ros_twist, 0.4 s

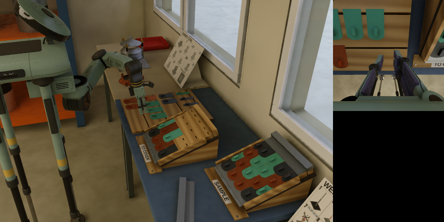R 552 -46 87, 15 -1 -99, -6 -100 0, 26. Base. Camera 169 -1491 942, 29 81 -50, 94 -34 0

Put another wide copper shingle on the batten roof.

twist: {linear: {x: -0.032, y: 0.230, z: -0.029}, angular: {x: 0.00, y: 0.21, z: -0.01}}
gripper: {position: 0.026}
cmd_vel: {linear: {x: 0.000, y: 0.000}, angular: {z: 0.000}}
